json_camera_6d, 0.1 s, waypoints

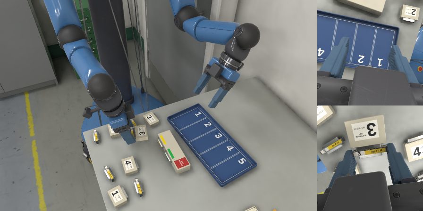R -97 91 902, 26 64 72, 18 70 -69, 54. L 152 -28 883, -48 79 39, -52 -61 60, 68. Camera 769, -1 -69 -72
{"right": {"position": [-0.097, 0.091, 0.902], "rotation": [0.947, -0.313, -0.069, 0.183, 0.704, -0.686], "gripper": 0.054}, "left": {"position": [0.152, -0.028, 0.883], "rotation": [-0.705, -0.083, -0.704, -0.524, -0.608, 0.597], "gripper": 0.068}}

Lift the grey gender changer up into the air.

{"right": {"position": [-0.050, 0.054, 0.876], "rotation": [0.925, -0.379, -0.008, 0.278, 0.692, -0.666], "gripper": 0.038}, "left": {"position": [0.152, -0.028, 0.884], "rotation": [-0.703, -0.078, -0.707, -0.529, -0.608, 0.592], "gripper": 0.068}}
